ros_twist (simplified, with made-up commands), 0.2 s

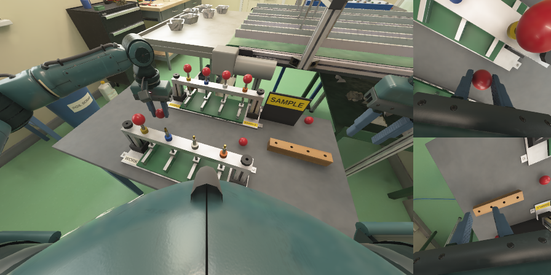R 311 -370 232, 0 0 -100, 48 88 0, 40. L 490 171 135, 1 0 -100, 8 100 0, 35. Base. Head 0 52. Camera 105 0 479, 62 0 -78, 0 -100 0

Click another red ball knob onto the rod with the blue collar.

right_twist: {linear: {x: 0.000, y: 0.000, z: 0.000}, angular: {x: 0.00, y: 0.00, z: 0.00}}
right_gripper: {position: 0.040}
left_twist: {linear: {x: -0.215, y: -0.097, z: 0.151}, angular: {x: 0.00, y: 0.00, z: 0.00}}
left_gripper: {position: 0.000}
cmd_vel: {linear: {x: 0.000, y: 0.000}, angular: {z: 0.00}}
head: {pan: 0.00, tilt: 0.00}
